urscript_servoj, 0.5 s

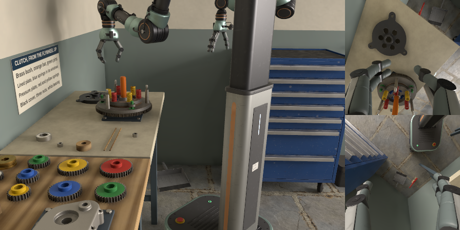R joints -23 51 133 46 -96 -58, 303 -340 226, 0 0 -100, 0 100 0, 126, tips 0 -75 146, 12 74 147, -12 74 147. L joints 19 -1 92 -1 -111 72, 513 229 202, 0 0 -100, -31 -95 0, 48, tips 0 33 145, 12 -32 147, -12 -32 147. Torso joints 917. Base. Camera -783 1115 455, 67 -67 -32, -71 -71 1
servoj([-0.3986, 0.8860, 2.3178, 0.7975, -1.6803, -1.0132]) # right
rq_move(0) # right
set_thumb([0.000, -0.075, 0.146]) # right
set_index([0.012, 0.074, 0.147]) # right
set_middle([-0.012, 0.074, 0.147]) # right
servoj([0.3313, -0.0202, 1.6046, -0.0222, -1.9323, 1.2506]) # left
rq_move(158) # left
set_thumb([0.000, 0.033, 0.145]) # left
set_index([0.012, -0.032, 0.147]) # left
set_middle([-0.012, -0.032, 0.147]) # left
set_torso([0.917])
set_base([0.000, 0.000, 0.0000])

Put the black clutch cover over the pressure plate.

servoj([-0.4121, 0.8985, 2.3314, 0.7981, -1.6704, -0.9985]) # right
servoj([0.3215, -0.0167, 1.6226, -0.0176, -1.9375, 1.2507]) # left
rq_move(157) # left
set_index([0.012, -0.031, 0.147]) # left
set_middle([-0.012, -0.031, 0.147]) # left
set_base([0.038, -0.024, 0.0448])
